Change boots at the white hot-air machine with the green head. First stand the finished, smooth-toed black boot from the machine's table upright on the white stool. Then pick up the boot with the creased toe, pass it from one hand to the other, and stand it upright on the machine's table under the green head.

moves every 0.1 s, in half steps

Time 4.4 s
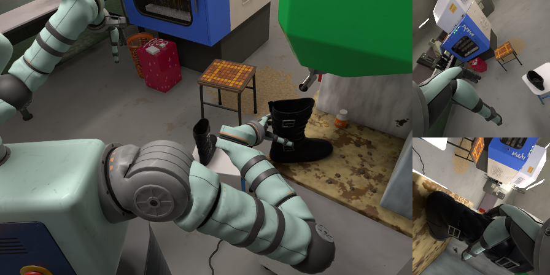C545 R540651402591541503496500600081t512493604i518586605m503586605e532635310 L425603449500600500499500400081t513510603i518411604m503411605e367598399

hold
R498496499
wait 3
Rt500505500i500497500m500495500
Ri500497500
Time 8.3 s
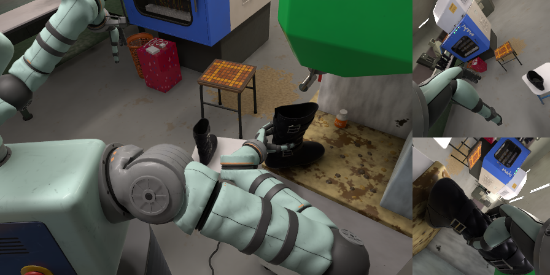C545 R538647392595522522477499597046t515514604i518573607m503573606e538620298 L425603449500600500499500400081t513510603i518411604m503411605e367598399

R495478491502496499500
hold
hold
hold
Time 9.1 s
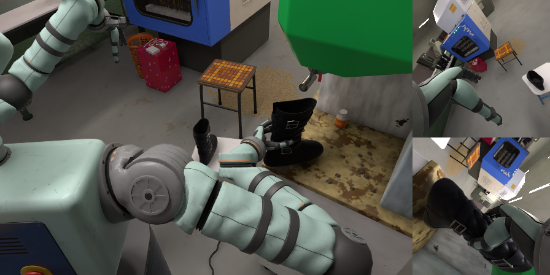C545 R537644393595522523477500597046t513514604i518573607m504573606e538618298 L425603449500600500499500400081t513510603i518411604m503411605e367598399

R458472522499504498500
R443462534499506496500
R427454545497508497500
R419452553496508499500e443594617
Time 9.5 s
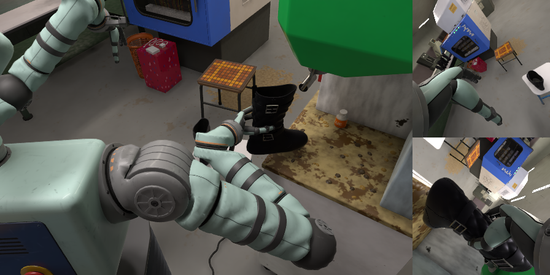C545 R524636401596522517482502598046t513514604i518573607m504573606e532634312 L425603449500600500499500400081t513510603i518411604m503411605e367598399

R414456559496506499500e429582629
R417462562497504497500e423564627
R424472562499504496500e425542614
R435486565e438520593
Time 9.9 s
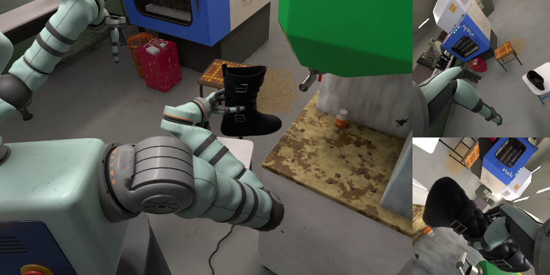C545 R507631416597521513486505599046t513514604i518573607m504573606e515649339 L425603449500600500499500400081t513510603i518411604m503411605e367598399

R444500567e453504577
R450512567e464496566
R453516565e468492556
R460516559500496500500
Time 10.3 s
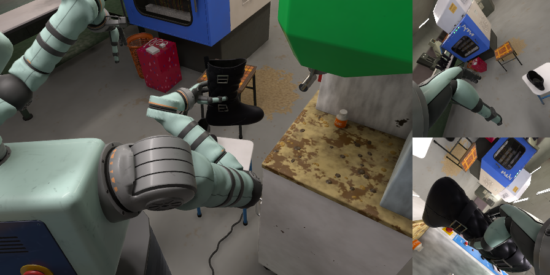C545 R496634431597521513486505599046t513515604i518573607m504573606e505650354 L425603449500600500499500400081t513510603i518411604m503411605e367598399

R469514546
R480512532
R487506520
R492500508
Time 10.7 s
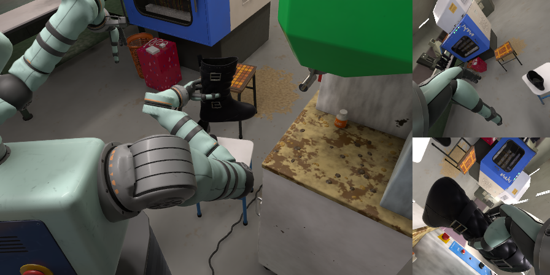C545 R492637438597521514485505599046t513515604i518573607m504573606e501648360 L425603449500600500499500400081t513510603i518411604m503411605e367598399

hold
hold
hold
Rt500529491i499486499m500483496
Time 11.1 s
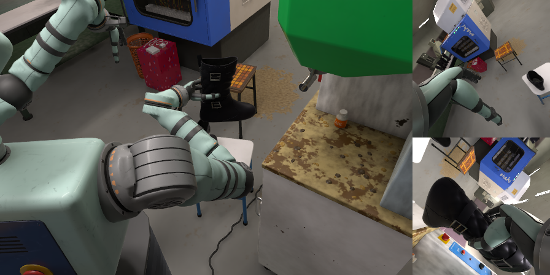C545 R492637438597521514485505599046t513514604i518573607m504573606e501648360 L425603449500600500499500400081t513510603i518411604m503411605e367598399

R498498499 L497500497
R498508499e487522497 L497510497e497512505
R498520499e476546494 L498522499e496524509
R498532499e474562495 L496534501e496536516
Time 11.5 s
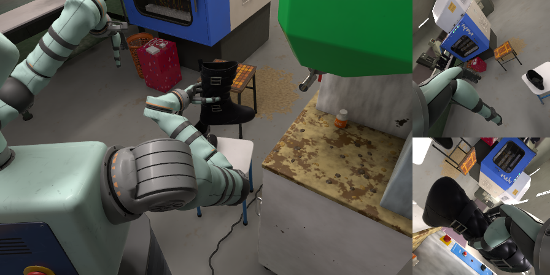C545 R492642438597521514485505599046t513514604i518573607m504573606e498653359 L425607449500600500499500400081t513510603i518411604m503411605e366601400

R498538499e474566497 L496540501e495542518
R498546499499500498500e476570494 L498548499498500499500e491548519
R497546497e476568496 L497548497e489544520
R497540497e479564499 L497540497e489540522
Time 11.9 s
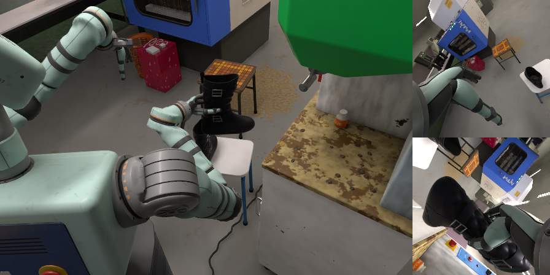C545 R492653439597521514485506599046t513514604i518573607m504573606e493669357 L425619450500600499499499400081t513510603i518411604m503411605e364611404

R497538497e482560503 L497538497e489536522
R497534497500500500500e483558507 L497536497e487530522
R499534498e483558507 L499536496e486528525
R498536499e483560507 L497538497e486526525
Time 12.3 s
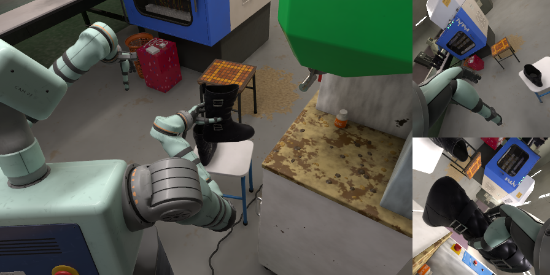C545 R492663439597522514485506599046t513514604i518573607m504573606e489682357 L425629450500600499499499400081t513510603i518411604m503411605e361618409

R498536499e483560507 L497538497e484524525
R497532497e482560509 L499534496e486520525
R497532497e482560509 L496534495e486518525
R497534497e482560509 L496534495e483516523
